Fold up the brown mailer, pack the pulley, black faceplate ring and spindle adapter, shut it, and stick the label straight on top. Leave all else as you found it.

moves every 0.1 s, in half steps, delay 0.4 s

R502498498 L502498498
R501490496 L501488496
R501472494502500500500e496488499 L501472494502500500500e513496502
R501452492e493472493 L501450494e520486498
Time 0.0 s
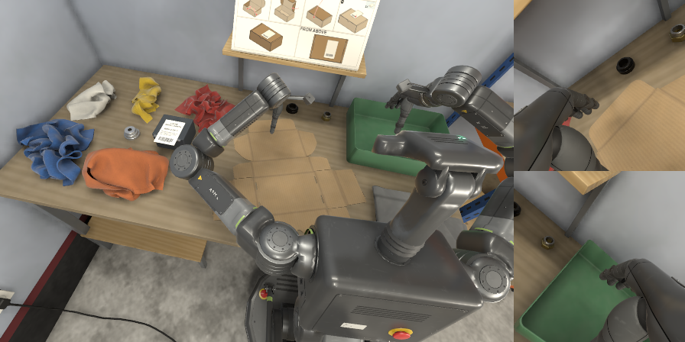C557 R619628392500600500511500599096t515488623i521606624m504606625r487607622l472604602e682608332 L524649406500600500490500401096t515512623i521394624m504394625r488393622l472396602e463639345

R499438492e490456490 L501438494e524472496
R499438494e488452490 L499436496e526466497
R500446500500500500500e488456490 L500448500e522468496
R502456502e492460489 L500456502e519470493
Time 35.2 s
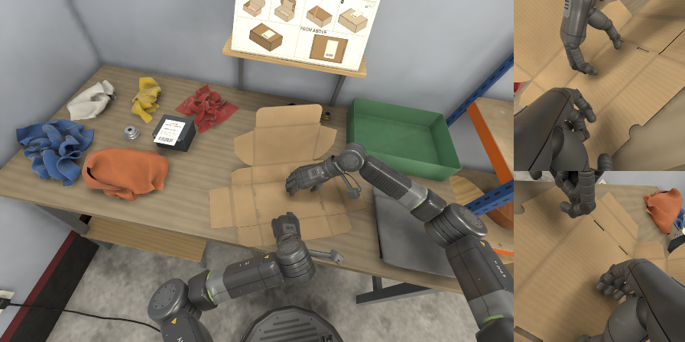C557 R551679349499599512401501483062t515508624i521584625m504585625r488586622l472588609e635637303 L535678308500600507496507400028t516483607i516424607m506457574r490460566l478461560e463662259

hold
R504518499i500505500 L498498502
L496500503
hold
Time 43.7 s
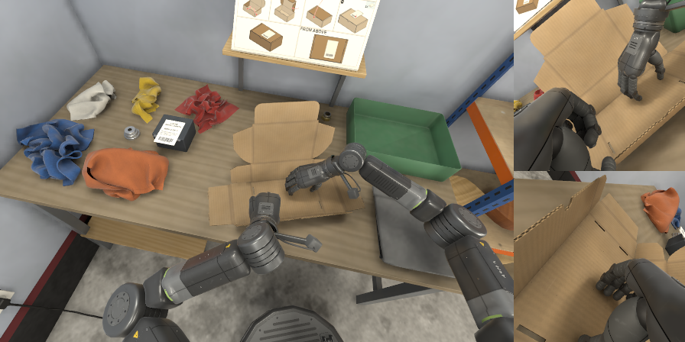C557 R551679349498599513401500484063t515508624i521586625m504585625r488586622l472588609e635637302 L520652315510598520493520402015t517489616i520463595m505455591r490462575l479463564e447647256

Lr501493499l499488495
Ri503497501 Lt499501500m500495499l499493496
hold
L486502501499502496500t500496501i500504501m500504499r500505500l500505503
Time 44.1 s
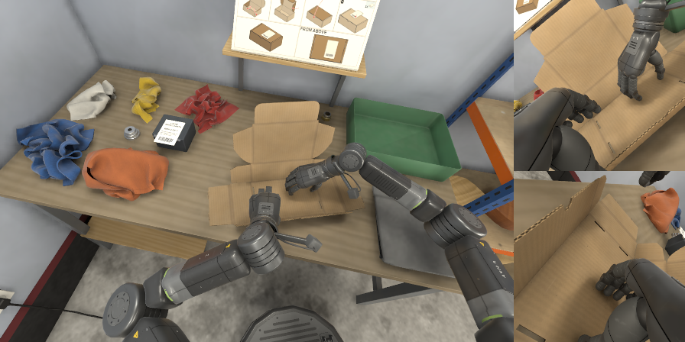C557 R551679349498599513401500484063t515508624i521586625m504585625r488586622l472588609e635637302 L520652315510598520493520402094t516510623i521402626m504402626r486401623l473409608e447647256

L446510504496506489500t500490501i500510501m500510500r500511500l500510505
L412524506493508483500t500487501i500512501m500512500r500511500l500510505
L408544506494508481500t500487501i500512500m500513500r500511500l500509503e429482385
L426566509495506485500i500511500m500512500r500511500e452490403
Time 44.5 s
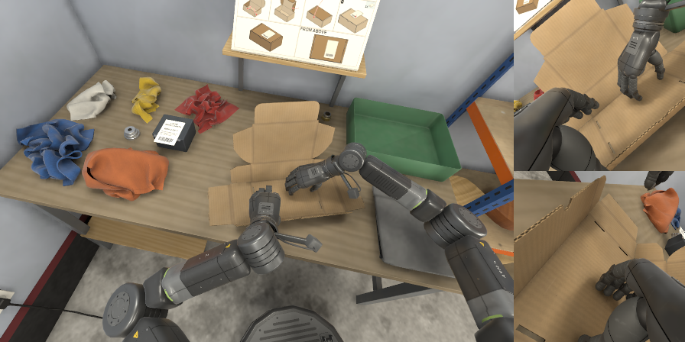C557 R551679349498599513401500484063t515508624i521585626m504585625r488586622l472588609e635637302 L520652315510598520492520402096t515512623i521394624m504394625r487394622l473398604e447647256

L456586514i500510500m500511500r500511500l500504500
L479586528t499499498i500505500m500505500r500504500l499500499
Ri503498500 L486564549500500500500t499494499i500503500m500503500r500503500l499499499
L490532567t500496500i500504500m500502500l499498498
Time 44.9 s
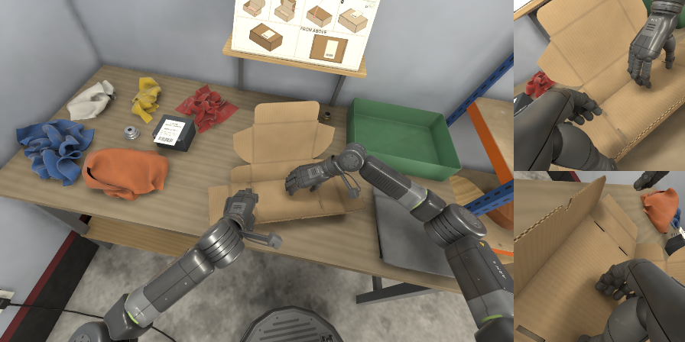C557 R551679349498599513401500484062t515508624i521585626m504585625r488586622l472588609e635637302 L505659316522596515489518402074t515498627i521409625m504408625r487408622l473412610e436645239

Ri503498500 L503508575t500501500i500501500m500501500r500501500l499495498
L523496573t501493500i500504500m500502500r500506500l499499498
L542486566t501481498i500508499m500504499l500504499
Ri502499501 L558484553t502471497i500513499m500507499
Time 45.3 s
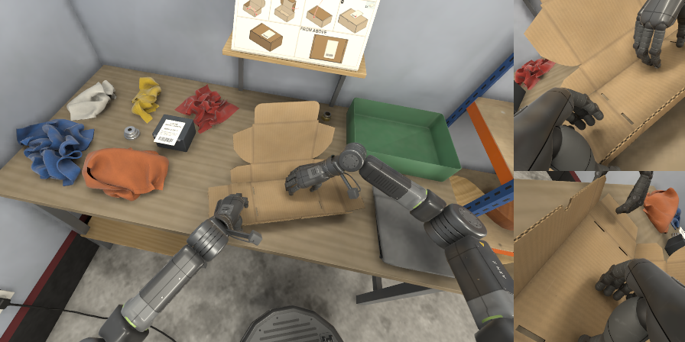C557 R551679349498599513401500484063t515508624i521585625m504585625r488586622l472588609e635637302 L499674323524596514489517402062t515493625i521416625m504416625r487415622l473417611e435648232

L571488536t500501500i500496500m500499500r500497500l500499500
L573492519t500512501l500496500
L564500505t500519501m500495501
L530500495t501513500
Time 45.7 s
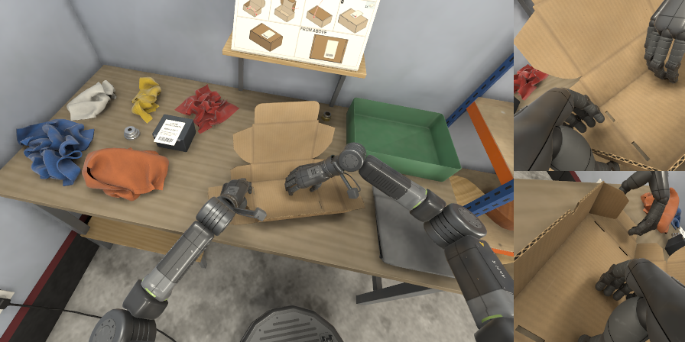C557 R551679349498599513401500484062t515508624i521585625m504585625r488586622l472588609e635637302 L503674335524596514489517402054t515489625i521421625m504418625r487420622l473416609e442651244

L466498490
L409494494500504498500e445472455
L381500505499510494500e438464448
L380508522498514490500t500496500e452466460
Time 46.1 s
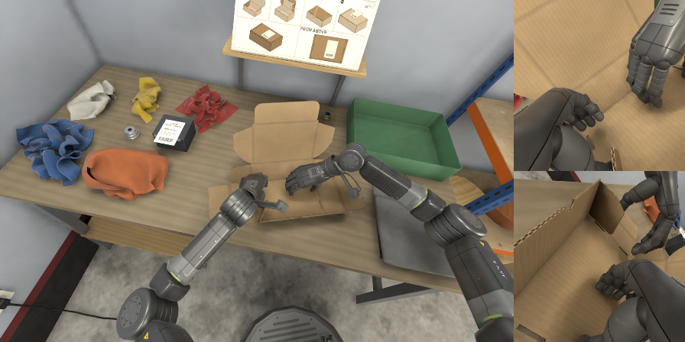C557 R551679349498599513401500484063t515508624i521586626m504585625r488586622l472588609e635637302 L517672341524596514489517402057t514490625i521417625m504417625r487417622l473415609e451654254

Ri503498500 L386516535498518488500t500494500
L395516549498518488500
L415514568498516490500
L447510579501510494500
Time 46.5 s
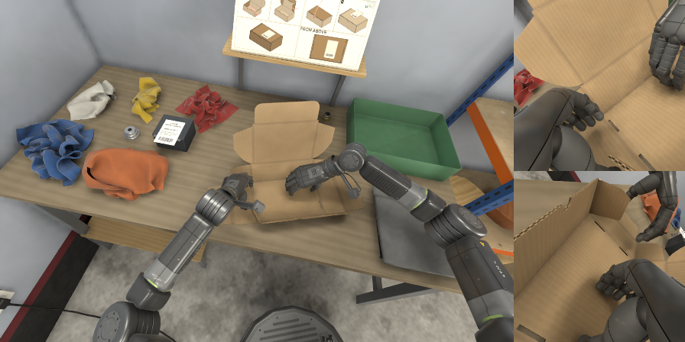C557 R551679349498599513401500484063t515508624i521585626m504585625r488586622l472588609e635637302 L500673340527596512485517403063t515495624i521417625m504417625r487417622l473415609e443651248

L499504571502506498500
Ri503499501 L534500541500500502500
L548498493501494506500
L544498451502488510500
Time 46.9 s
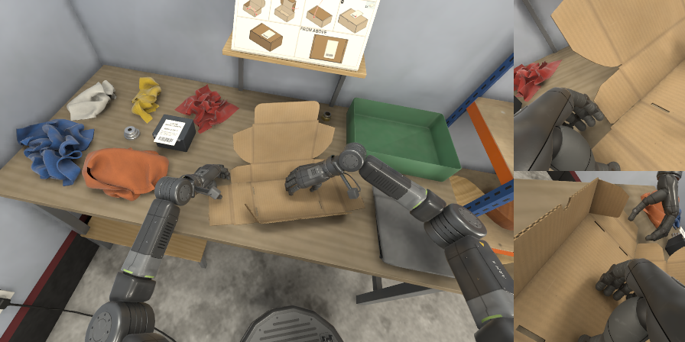C557 R551679349498599513401500484063t515508624i521585625m504585625r488586622l472588609e635637302 L482676349535594507476516404058t515490624i521417625m504417625r487417622l473415609e441647248

L541498425504486509500
L547494422503486508500
L561492432501486504500
L574486450498488502500i500501500
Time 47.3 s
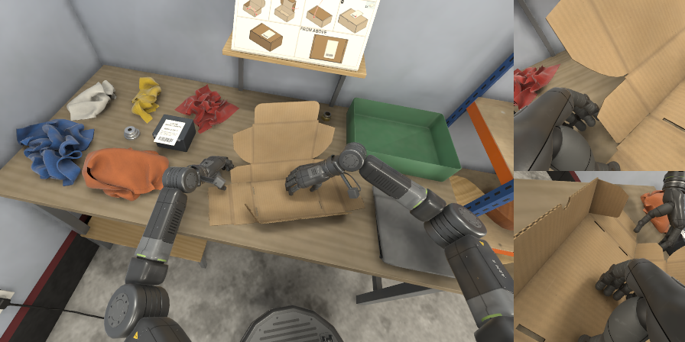C557 R551679350498599512401500484063t515508624i521586625m504585625r488586622l472588609e635637302 L485676358535593508475517405058t515490624i521417625m504417625r487417622l473415609e447647256

L583488473498490502500
L584492493i501501500
L573498509500498500500
L536500510
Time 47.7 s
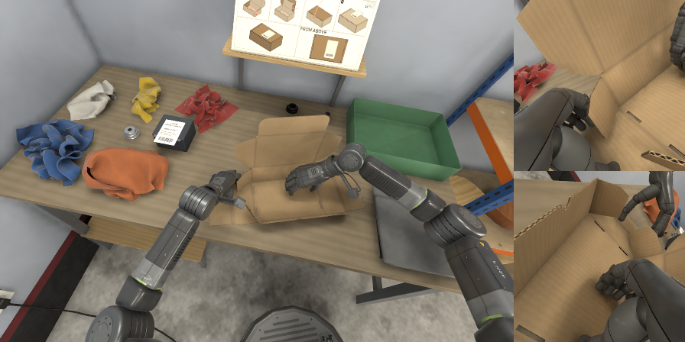C557 R551679349498599513401500484063t515508624i521585626m504585625r488586622l472588609e635637302 L495675343529595513485518403058t515490624i521416625m504417625r487417622l473415609e441649246

L475492494
Ri502499500 L425478477500504500500e450466458
L406460472502510502500
L421444478503520506500
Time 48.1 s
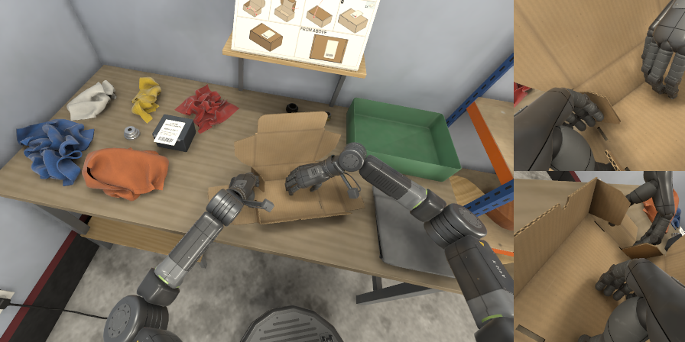C557 R551679350498599513401500484063t515508624i521585626m504585625r488586622l472588609e635637302 L510674342528595514489517402057t515490624i521418625m504417625r487417622l473415609e447653250

Ri502498501 L455432488506528509500
L485424495506534511500
L502422498508536513500
L504434499508532511500
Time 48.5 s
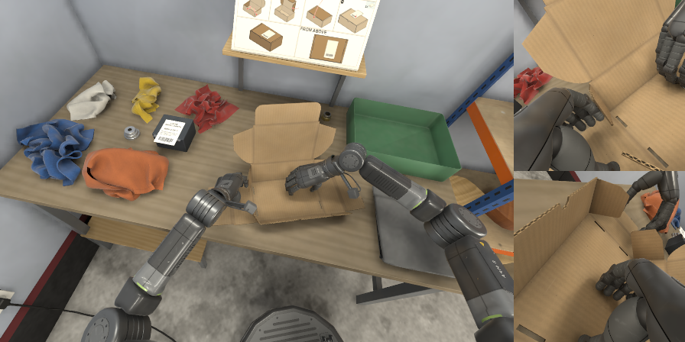C557 R551679349498599513401500484063t515508624i521586625m504585625r488586622l472588609e635637302 L499671339527595513486518403057t515490624i521418625m504417625r487417622l473415609e440648245

L504462499
L502486500500506502500
hold
Ri503499500
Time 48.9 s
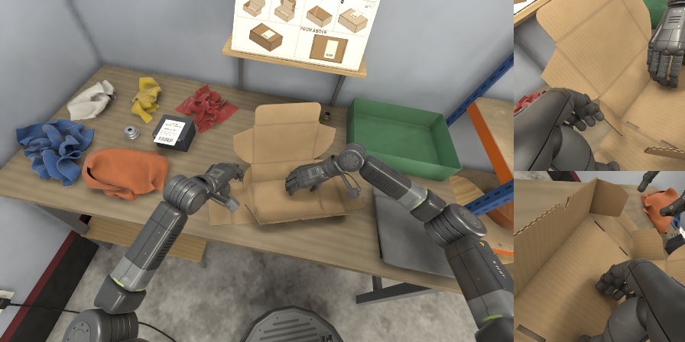C557 R551679349498599513401500484063t515508624i521585626m504585625r488586622l472588609e635637302 L493657337523596512464520409057t515490624i521418625m504417625r487417622l473415609e436640245

R505516495t500502500i502498500m500498500r500499500l500497500 Lt500501500i500498500m500498500r500498500l500498500
R505488493t500503500i501499500m500499500r500497500 L510496498501512504500t500502500i500497500m500497500r500497500l500497500
R506452491501500494500t500512499i500494500m500497499e504466509 L518490499502526510500
R511418492501506496500t501520498i499489500m500495500 L524486500502536512500t500502500m500499500
R519406493500514500500t500499500i499499500m500499500 L526484497504536513500
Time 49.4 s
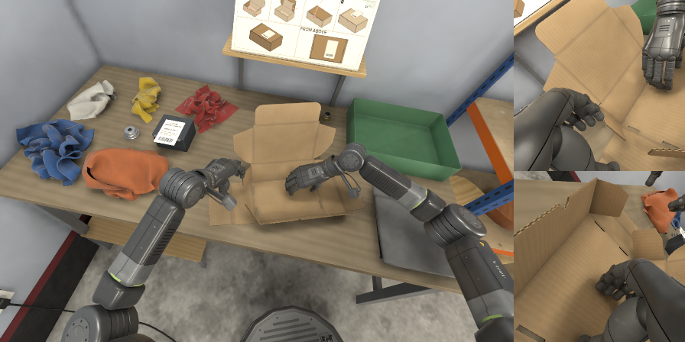C557 R551679349498599513401500484063t515508624i521585626m504585625r488586622l472588609e635637302 L493652337522597512457521412057t515490624i521418625m504417625r487417622l473415609e436638247

R529422491497522505500i500503500 L526488495502536514500
R539440491495528507500 L526488497502536514500
R545458492493530507500 L526488499502538512500
R547468492493532507500 L526488499502538512500
